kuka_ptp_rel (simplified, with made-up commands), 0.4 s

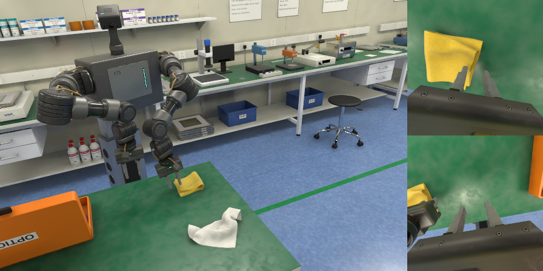R joints 97 31 -114 129 -71 -8 28, 396 -212 132, 0 0 -100, -38 -93 0, 43. L joints 86 -22 -124 69 -68 4 -19, 468 -60 31, 7 16 -98, -37 -91 -17, 35. Torso joints 786. Base. Camera 1352 -677 777, -66 61 -43, 70 71 -6

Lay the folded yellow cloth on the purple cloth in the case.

R: PTP_REL {A1 0.01, A2 0.05, A3 0.00, A4 0.00, A5 0.01, A6 0.01, A7 -0.05}
L: PTP_REL {A1 4.41, A2 5.93, A3 5.31, A4 8.10, A5 0.30, A6 0.71, A7 0.88}
